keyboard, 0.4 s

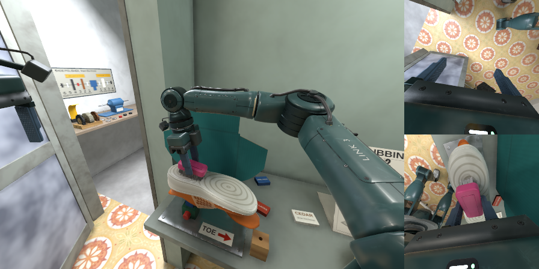R -30 269 381, 20 98 -7, 39 -1 92, 41. L -343 123 219, -8 100 1, 11 2 -99, 110. Base. Head -23 23. Camera 494, 0 39 92, 100 0 0

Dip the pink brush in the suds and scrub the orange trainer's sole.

R> a34 r5 w7 x15
